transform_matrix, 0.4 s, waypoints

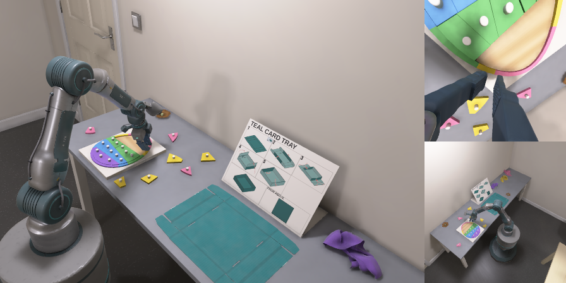R 596 -25 818, 33 -1 -94, 92 24 32, 18. Base. Camera -512 -773 1768, 76 29 -57, 39 -92 5
matrix: -0.220 0.917 0.333 0.596 0.972 0.237 -0.011 -0.025 -0.089 0.321 -0.943 0.818; gripper: 0.018
base: 0.000 0.000 0.000

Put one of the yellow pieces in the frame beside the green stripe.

matrix: -0.237 0.921 0.310 0.627 0.972 0.225 0.074 -0.147 -0.001 0.319 -0.948 0.793
